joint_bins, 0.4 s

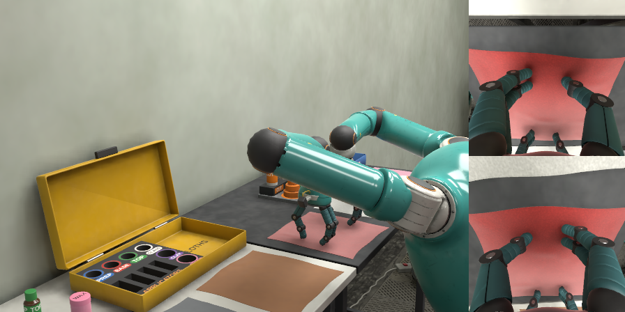R joints 125 57 -72 127 -77 90 100, 377 -63 20, 0 0 -100, -100 4 0, 46, tips 0 -32 145, 12 31 147, -12 31 146. L joints 143 67 -95 130 -72 75 87, 385 105 21, 1 0 -100, 100 -5 1, 46, tips 0 32 146, 12 -31 147, -12 -31 147. Torso joints 305. Base. Camera -220 1384 597, 54 -81 -24, -84 -55 -3

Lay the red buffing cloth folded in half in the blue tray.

127 128 126 128 126 126 128 93 128 128 128 128 128 128 128 128 128 126 128 127 129 126 127 129 92 128 128 128 128 128 128 128 128 128 128 128 128 128
